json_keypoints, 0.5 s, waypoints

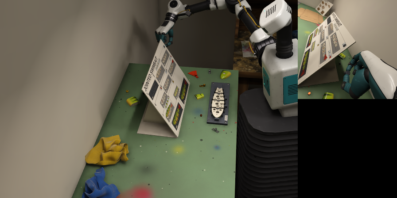R 511 -408 184, 2 34 -94, 73 63 24, 3, tips 18 33 106, 19 58 109, 7 44 68, -10 41 60, -22 40 55. Base. Camera 669 1309 1226, -2 -78 -63, -100 7 -5
{"arm": {"points": [508.4, -448.3, 296.4, 502.5, -414.8, 180.7, 519.2, -400.3, 186.3], "thumb": [18.1, 33.2, 106.3], "index": [18.7, 57.9, 108.7], "middle": [6.6, 44.2, 67.5], "ring": [-9.9, 41.0, 60.0], "little": [-21.5, 40.1, 54.5]}, "base": [0.0, 0.0, 0.000]}

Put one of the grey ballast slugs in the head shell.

{"arm": {"points": [447.0, -385.1, 354.8, 434.6, -353.0, 239.4, 445.2, -336.8, 244.5], "thumb": [18.1, 35.2, 105.3], "index": [19.3, 54.1, 107.0], "middle": [6.6, 44.2, 66.5], "ring": [-10.0, 41.1, 59.7], "little": [-21.5, 40.1, 53.5]}, "base": [0.0, 0.1, 0.000]}
